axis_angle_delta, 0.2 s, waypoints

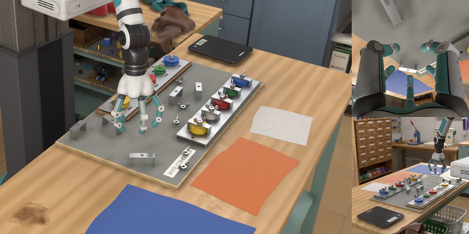R 591 -269 99, 14 -9 -99, 99 3 13, 82, tips 0 -49 147, 47 -15 146, 29 40 147, -29 39 146, -46 -15 146. Camera 1429 -1388 997, -45 72 -53, 82 57 7

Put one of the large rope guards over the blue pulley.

position: 3.5 -2.9 -0.4; rotation: -0.19 -0.23 -0.95 8.7; gripper: 8.2; thumb: 0.0 0.0 0.0; index: 0.0 0.0 0.0; middle: 0.0 0.0 0.0; ring: 0.0 0.0 0.0; little: 0.0 0.0 0.0
